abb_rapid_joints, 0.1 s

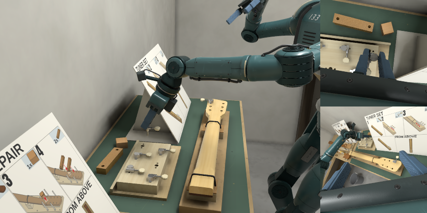R joints 68 40 -26 140 -103 88 65, 367 -75 394, 56 66 -50, 51 -75 -43, 110. L joints 82 53 -89 74 -102 56 19, 634 369 114, 48 -4 -88, -10 -100 -1, 22. Torso joints 442. Base. Camera 418 1306 533, 17 -92 -35, -98 -18 -1
T_ROB_R: MoveAbsJ [68.1,39.8,-25.5,140.3,-102.6,88.3,65.4], vmax, fine, tool0;
T_ROB_R: g_MoveTo 110.0;
T_ROB_L: MoveAbsJ [82.3,53.4,-89.1,74.4,-102.2,56.4,18.8], vmax, fine, tool0;
T_ROB_L: g_MoveTo 21.9;
Set_torso [442.4];
Set_base [0.0,0.0,0.0];

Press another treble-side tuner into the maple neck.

T_ROB_L: MoveAbsJ [82.8,59.6,-87.4,85.1,-97.1,57.7,7.1], vmax, fine, tool0;
T_ROB_L: g_MoveTo 19.3;
Set_base [-0.1,0.3,0.0];
